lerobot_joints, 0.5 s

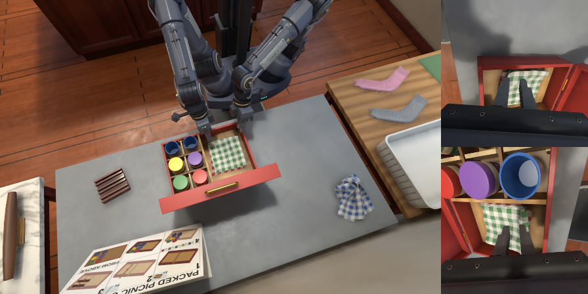R joints 16 -5 3 125 -11 37 -101, 373 -288 904, 35 12 -93, -93 1 -36, 16. L joints -52 40 6 96 -38 51 -9, 376 -149 909, 35 -10 -93, 94 3 35, 16. Torso joints 410. Base. Camera 758 -345 1730, -36 10 -93, 30 95 -2
{"right_j1.pos": 16.2, "right_j2.pos": -5.3, "right_j3.pos": 2.9, "right_j4.pos": 125.2, "right_j5.pos": -10.8, "right_j6.pos": 37.3, "right_j7.pos": -100.7, "right_grip.pos": 14, "left_j1.pos": -52.3, "left_j2.pos": 40.0, "left_j3.pos": 6.2, "left_j4.pos": 96.3, "left_j5.pos": -38.0, "left_j6.pos": 50.8, "left_j7.pos": -9.4, "left_grip.pos": 15, "t1.pos": 409.5, "forward.pos": 0.0, "left.pos": 0.0, "turn_left.pos": 0.0}

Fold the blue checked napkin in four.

{"right_j1.pos": 11.6, "right_j2.pos": 1.0, "right_j3.pos": 10.0, "right_j4.pos": 111.7, "right_j5.pos": -17.0, "right_j6.pos": 57.3, "right_j7.pos": -85.8, "right_grip.pos": 51, "left_j1.pos": -40.0, "left_j2.pos": 34.6, "left_j3.pos": 6.3, "left_j4.pos": 93.9, "left_j5.pos": -30.2, "left_j6.pos": 56.9, "left_j7.pos": -18.7, "left_grip.pos": 35, "t1.pos": 409.4, "forward.pos": 0.0, "left.pos": 0.1, "turn_left.pos": 0.0}
